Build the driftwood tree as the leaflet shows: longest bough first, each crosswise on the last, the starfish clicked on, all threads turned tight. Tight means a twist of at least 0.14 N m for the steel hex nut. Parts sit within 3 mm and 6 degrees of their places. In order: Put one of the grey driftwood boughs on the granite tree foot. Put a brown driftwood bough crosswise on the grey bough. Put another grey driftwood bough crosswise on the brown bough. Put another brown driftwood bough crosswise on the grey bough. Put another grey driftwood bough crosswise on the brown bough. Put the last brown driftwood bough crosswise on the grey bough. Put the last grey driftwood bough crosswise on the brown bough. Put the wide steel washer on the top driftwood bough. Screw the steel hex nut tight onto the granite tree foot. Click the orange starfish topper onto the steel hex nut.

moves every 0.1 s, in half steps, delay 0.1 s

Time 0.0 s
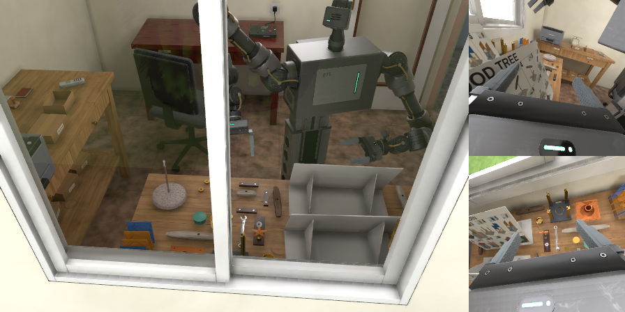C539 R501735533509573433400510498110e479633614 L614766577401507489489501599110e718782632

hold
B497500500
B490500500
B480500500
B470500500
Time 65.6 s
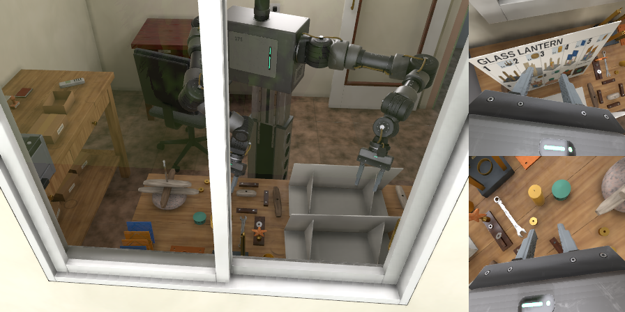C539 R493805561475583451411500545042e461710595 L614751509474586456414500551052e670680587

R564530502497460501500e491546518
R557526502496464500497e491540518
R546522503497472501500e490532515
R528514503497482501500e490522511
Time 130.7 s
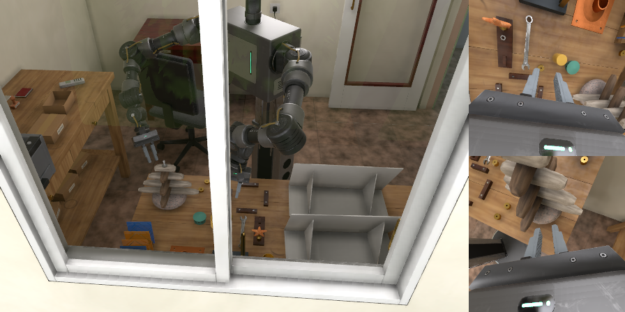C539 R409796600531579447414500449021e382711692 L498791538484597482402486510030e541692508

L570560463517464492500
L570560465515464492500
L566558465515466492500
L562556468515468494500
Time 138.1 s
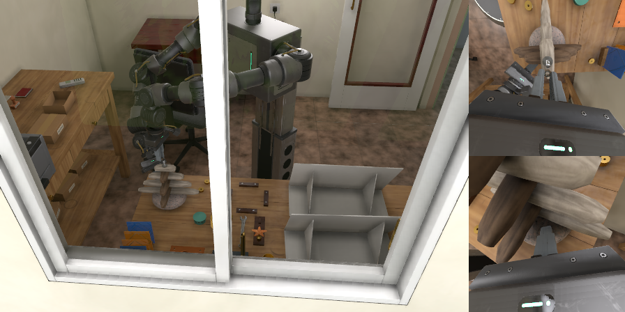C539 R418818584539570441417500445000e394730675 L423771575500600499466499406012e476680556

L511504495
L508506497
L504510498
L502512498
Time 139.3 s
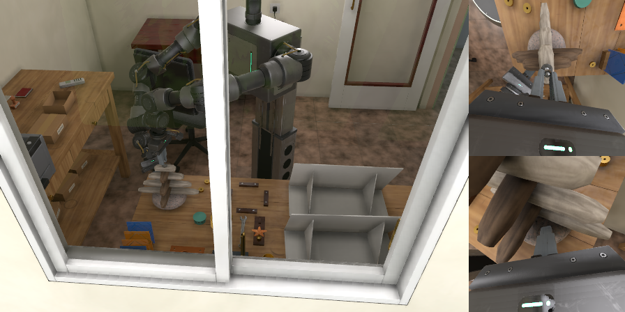C539 R418818584539570441417500445000e394730675 L425777575500600499466500406012e477683554

L498512498
L500510498
L500508498
L500508498
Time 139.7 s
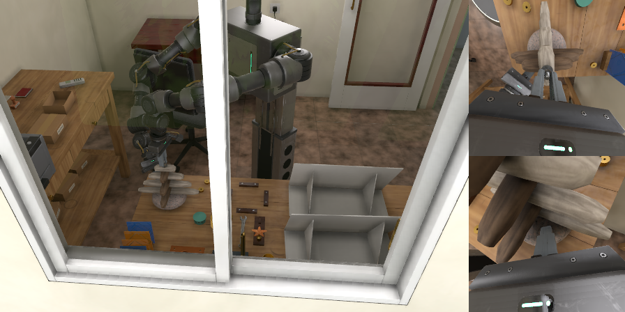C539 R418818584539570441417500445000e394730675 L425778575500600499466499406012e477685554

L498508498
R498500498500500500500 L498500498
hold
hold
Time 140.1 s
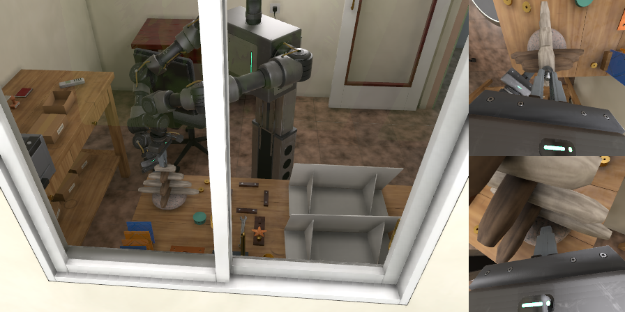C539 R418818584539570441417500445000e394730675 L425779575500600500466500406012e477685554

R500502500
hold
hold
L500502500500542500490
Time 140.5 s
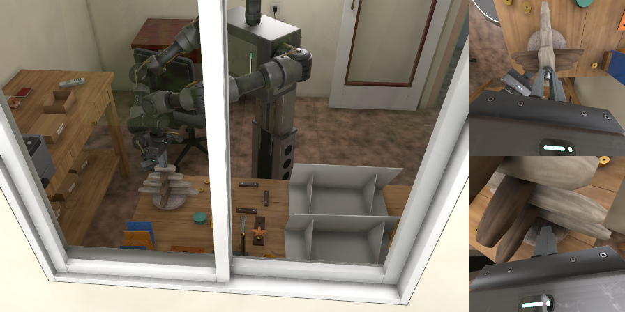C539 R418818584539570440417500445000e394730675 L425779575500600500466500406012e477685554

R500504500 L500502502500586500500
R500506500 L502502502500612500500
R500508500 L502502502500614500500e493468509
L502502500500612500500
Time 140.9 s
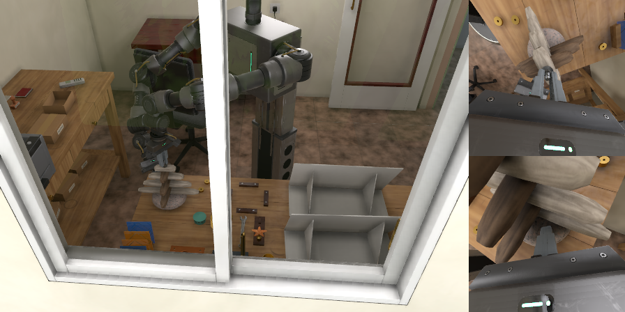C539 R418818584539570440417500445000e394730675 L426779575500600500421500439012e476680556

L504502500500612500500e498478504
L504502498500612500500
L504502498500614500500e502496496
L504502498500612500500e503502492
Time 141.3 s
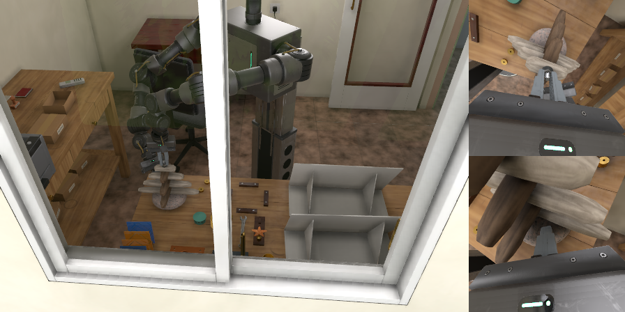C539 R418818584540570440417500445000e394730675 L426779576500600500400500502012e475677556

L502502496500612500500e502500496
L502502496500614498500e498496498
L503502494500614500500e503500494
L503502494500612500500e505506494
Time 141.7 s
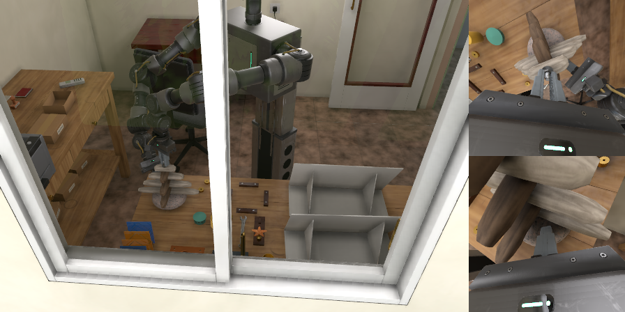C539 R418818584540570440417500445000e394730675 L427779575500600500437500578012e476677555

L501502494500612500500e502500498
L501502494500614500500e500500500
Re502502496 L499502494500614500500e500502500
L499502494500614498500e498500500
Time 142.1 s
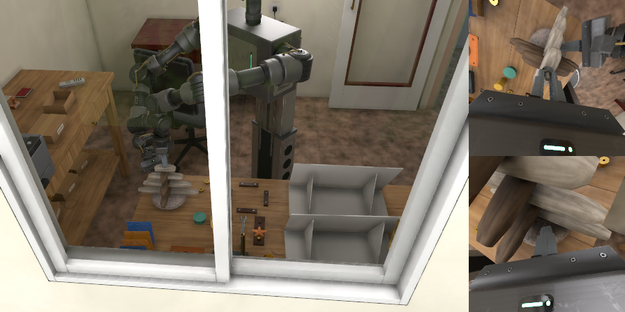C539 R418818584540570440417500445000e394730675 L427779574500600500509500600012e476676555

L499502494500614500500e500502498
L497502494500614500500e500502498
L496502496500614500500e500502504
L496502496498614500500e497500506
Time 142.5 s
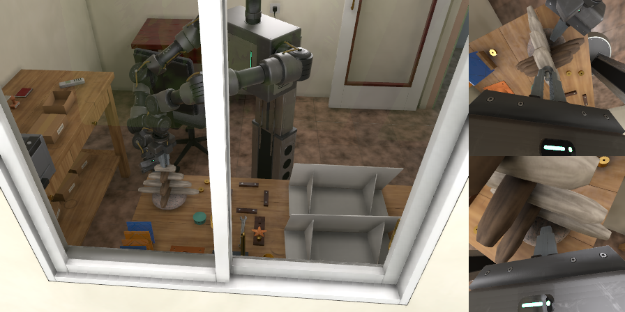C539 R418818584540570440417500445000e394730675 L427779574500600500577500564012e476677555

L496502496498606500500e500506504
L496502498500570500500
L498502498500530500500
hold
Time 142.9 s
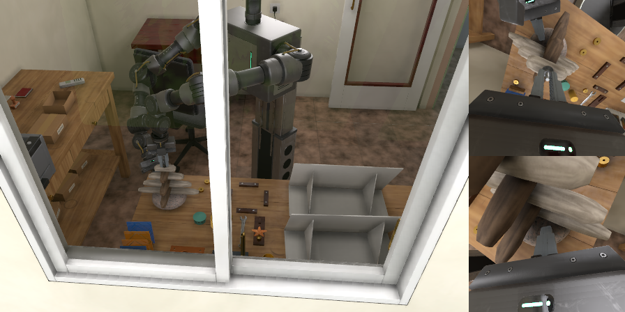C539 R418818584540570440417500445000e394730675 L426779573500600500599500510012e476677555

hold
L500502498500500498510
L500502498500500498509
hold
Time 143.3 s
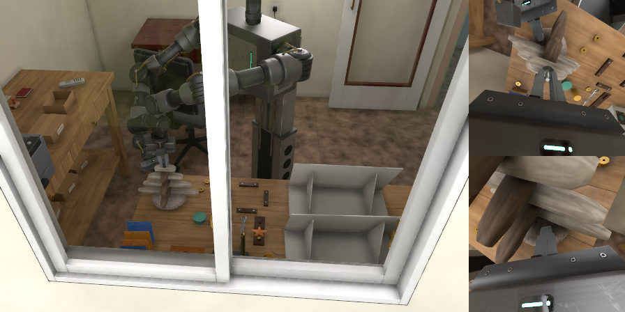C539 R418818584540570440417500445000e394730675 L426779573500600500600500509021e476677555

L498500498
L498500500500492500500
L498500502500454500500
L498500504500410500500
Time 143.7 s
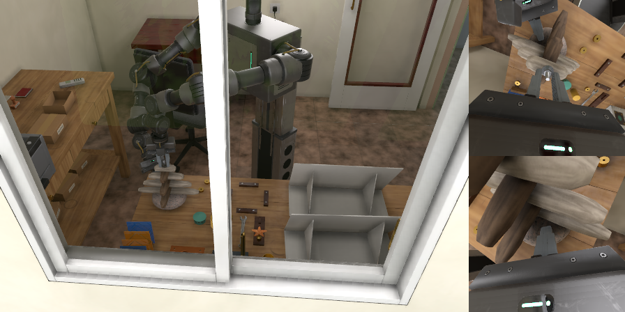C539 R418818584540570440417500445000e394730675 L426779573500600500599500513021e476677555

L498500504500384500500
L500500504500378500500
L500502502500376500500
L500502502500378500500
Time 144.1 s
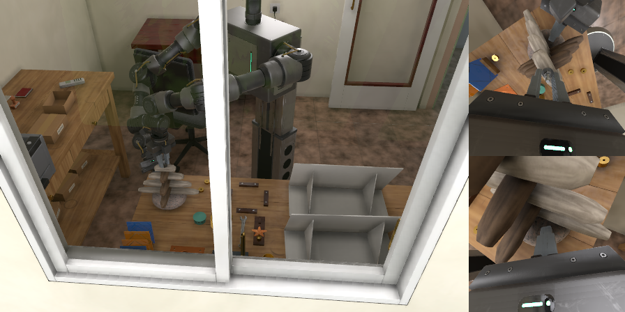C539 R418818584540570440417500445000e394730675 L426779574500600500553500585021e477684553

L498502500498378500500e502516500
L498502498498378500500e500504502
L498500498500378500500e500494500
L500500498500378500500e502498498
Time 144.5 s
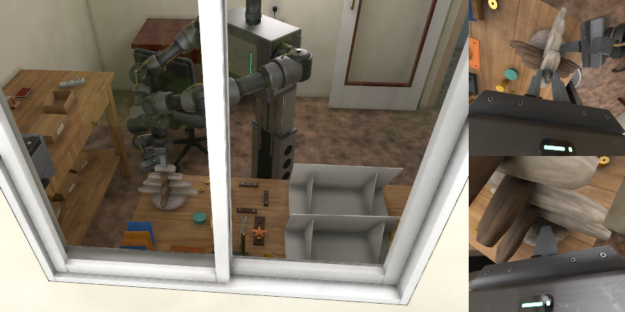C539 R418818584540570440417500445000e394730675 L426779574500600500472500596021e478686553

L500500498500378500500e498500500
L500502500500378500500e498496502
L498500500500378500500
L498500500500378500500e502498500
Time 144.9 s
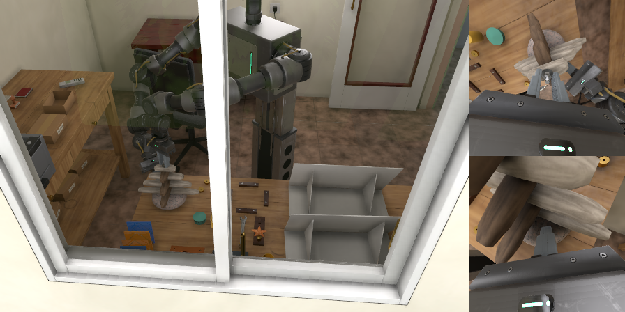C539 R418818584540570440417500445000e394730675 L426779574500600500410500544021e478686553

L500502498500378500500e500496500
L500502498500378500500
L498500500500378500500e498504502
L498500498500378500500e498498502
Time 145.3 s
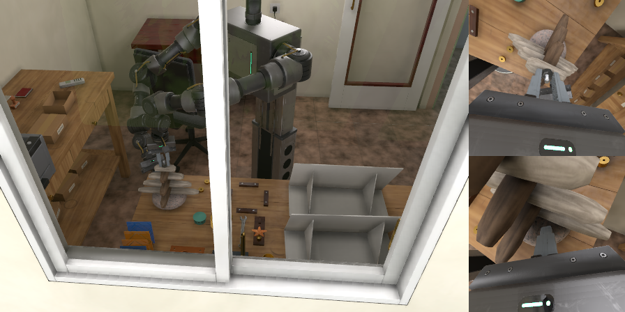C539 R418818584540570440417500445000e394730675 L426779574500600500404500473021e478686553

L498500500500378500500e500494502
L500502500500386500479e502496500
L500500498500424500500
L500500498500468500500
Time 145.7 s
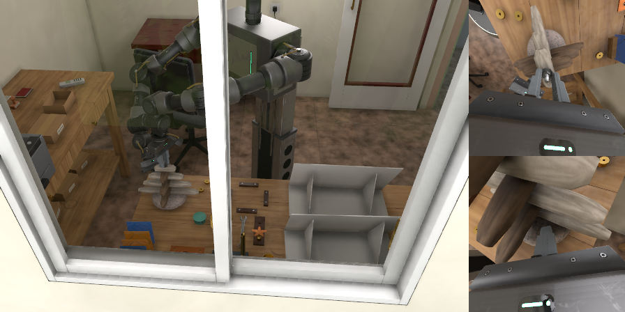C539 R418818584540570440417500445000e394730675 L426779574500600499455499410013e477686553

hold
L498500498500506500500
L498500498500546500500
L498500498500588500500
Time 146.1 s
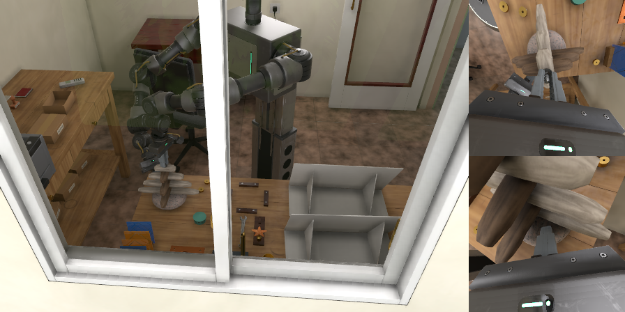C539 R418818584540570440417500445000e394730675 L426779574500600500449500414012e477686553

L498500498500614500500e493468507
L498500498500620500500
L498500500500620500500
L498500498500620500500
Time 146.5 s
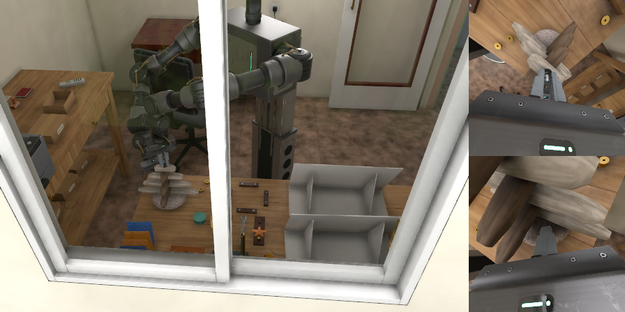C539 R418818584540570440417500445000e394730675 L426779574500600500403500476012e476680555

L498500498500622500500e495484506
L498500498500620500500e498494502
L500500498500618500500e500500498
L500500498500618500500e500502498
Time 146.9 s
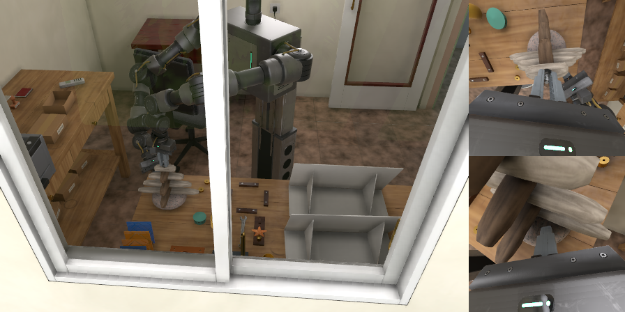C539 R418818584540570440417500445000e394730675 L426779574500600500417500555012e476678556

L500500498500620500500e498498498
L500500498500620500500e500496504
L500500498500622500500e500498502
L500500498500622500500e500500498
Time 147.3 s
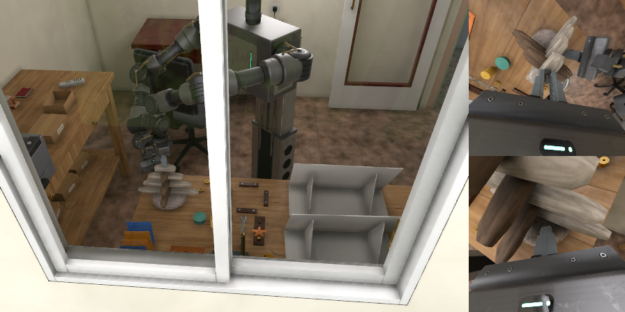C539 R418818584540570440417500445000e394730675 L426779574500600500483500599012e476678556

L500500498500622500500e500500498
L500500498500620500500e498498498
L500500498500620500500e500500500
L500500498500618500500e500500498
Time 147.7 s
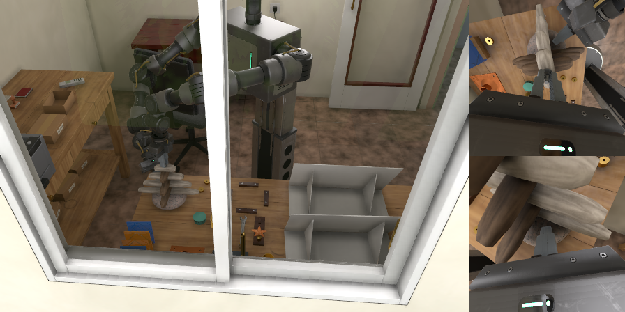C539 R418818584540570440417500445000e394730675 L426779574500600500553500585012e476678556

L500500498500620500500e500498498
L500500498500612500500e500498498
L500500498500576498500
hold
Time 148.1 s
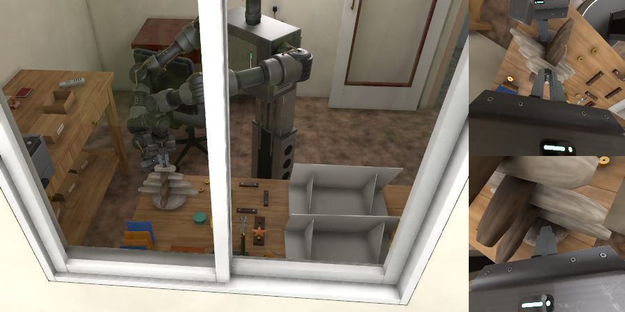C539 R418818584540570440417500445000e394730675 L426779574500600500597500523012e476678556

hold
L498500498500500500500
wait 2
L500500498500500500510
L500500498500500500509
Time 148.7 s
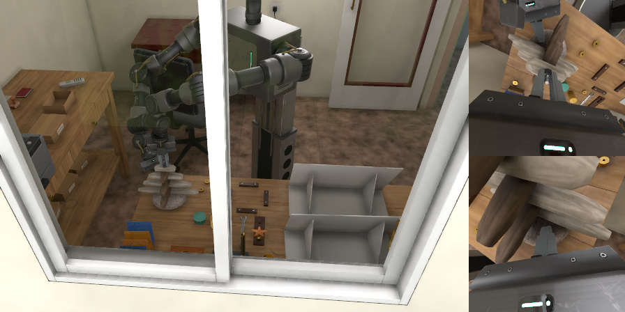C539 R418818584540570440417500445000e394730675 L426779574500600500599500516015e476677556

hold
hold
L498500500500474500500
L498500500500430500500
